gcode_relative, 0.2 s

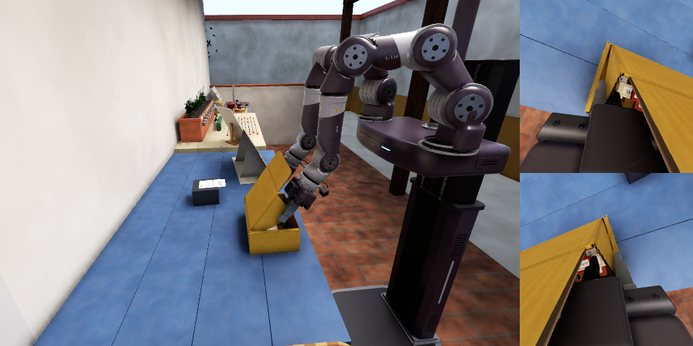R 478 -107 903, 58 1 -82, -13 -99 -10, 30. L 475 101 902, 56 0 -83, 15 -98 10, 6. Base. Camera 608 787 1344, -9 -92 -39, -99 10 -1

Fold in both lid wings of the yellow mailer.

T1 G91 G1 X0.0 Y0.0 Z0.0 A0.0 B0.0 C0.0 S42.3
T2 G91 G1 X0.0 Y0.0 Z0.0 A0.0 B0.0 C0.0 S0.2
